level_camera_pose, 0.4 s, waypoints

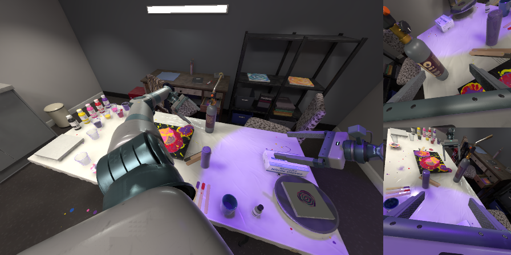R 388 410 358, -53 57 63, 68 -16 71, 128. L 16 562 777, 76 58 -28, -51 27 -82, 128. Camera 738, 0 66 75, 100 0 0
R597602339447557563568484571128 L504641444576558472449527418128

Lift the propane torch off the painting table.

R591605347455540580587498550128 L513654450588547496494503400128
